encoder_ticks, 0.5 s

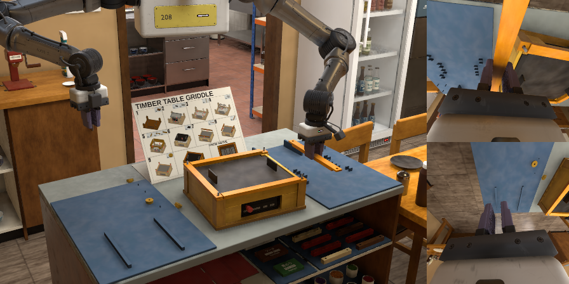R joints 56 74 -85 129 65 -75 34, 340 -339 331, 0 0 -100, -41 91 0, 15. L joints 24 55 -56 102 51 -73 -129, 396 343 178, 0 0 -100, 17 -99 0, 21. Torso joints 652. Base. Camera 1774 -363 846, -89 24 -38, 26 97 0
2691,2895,1085,3520,2793,1193,2433,15,2318,2678,1408,3210,2634,1213,584,21,652,0,0,2048

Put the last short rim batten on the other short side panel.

2691,2896,1085,3520,2793,1193,2433,15,2282,2679,1391,3289,2584,1200,659,0,652,0,0,2048
